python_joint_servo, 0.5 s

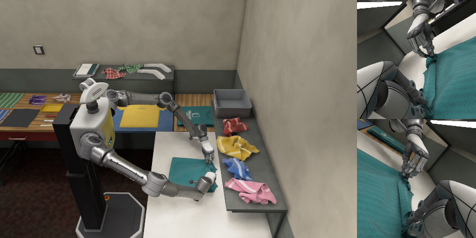R joints 69 39 -105 58 4 26 75, 756 -107 57, 11 23 -97, 41 88 26, 0, tips 17 42 135, 26 54 136, 3 54 136, -11 51 131. L joints 71 37 -110 58 13 26 70, 762 91 58, 11 -24 -96, -41 87 -26, 1, tips 17 -39 135, 27 -55 136, 11 -58 138, -11 -51 132. Torso joints 763. Base. Camera 568 -1290 1485, -1 80 -61, 100 1 0
right.servo_j([1.203, 0.689, -1.836, 1.020, 0.070, 0.460, 1.310])
right.gripper.move(0.000)
right.move_thumb(0.017, 0.042, 0.135)
right.move_index(0.026, 0.054, 0.136)
right.move_middle(0.003, 0.054, 0.136)
right.move_ring(-0.011, 0.051, 0.131)
left.servo_j([1.246, 0.651, -1.916, 1.016, 0.226, 0.450, 1.222])
left.gripper.move(0.001)
left.move_thumb(0.017, -0.039, 0.135)
left.move_index(0.027, -0.055, 0.136)
left.move_middle(0.011, -0.058, 0.138)
left.move_ring(-0.011, -0.051, 0.132)
torso.move(0.763)
base.move(0.000, 0.000, 0.000)

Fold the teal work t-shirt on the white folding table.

right.servo_j([1.265, 0.621, -1.976, 0.915, 0.050, 0.533, 1.386])
right.move_thumb(0.021, 0.077, 0.118)
right.move_index(0.020, 0.035, 0.127)
right.move_middle(0.005, 0.043, 0.130)
right.move_ring(-0.011, 0.051, 0.132)
left.servo_j([1.307, 0.568, -2.077, 0.891, 0.213, 0.535, 1.316])
left.gripper.move(0.000)
left.move_thumb(0.021, -0.075, 0.119)
left.move_index(0.020, -0.035, 0.126)
left.move_middle(0.006, -0.042, 0.130)
